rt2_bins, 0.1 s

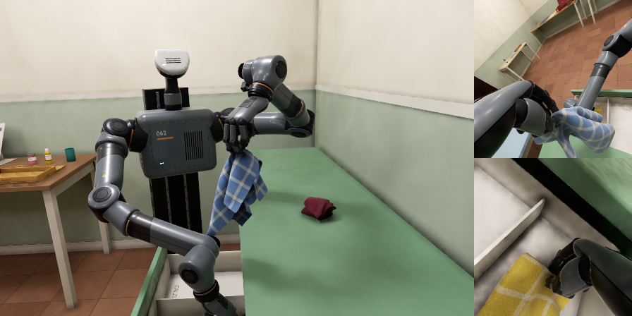R 602 -49 671, -14 -33 -93, 33 87 -36, 0, tips 18 41 123, 25 60 123, 6 52 125, -14 42 57. L 547 70 1147, 0 0 -100, -41 91 0, 0, tips 18 -45 122, 25 -65 123, 6 -54 125, -14 -43 57. Base. Camera 1271 -226 1338, -90 35 -26, 37 93 -4

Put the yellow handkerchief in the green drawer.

0 128 128 127 128 128 128 255 128 124 129 128 130 128 128 132 129 128 128 129 128 128 128 128 128 128 255 128 128 128 128 128 128 128 128 128 128 128 128 128 128 128
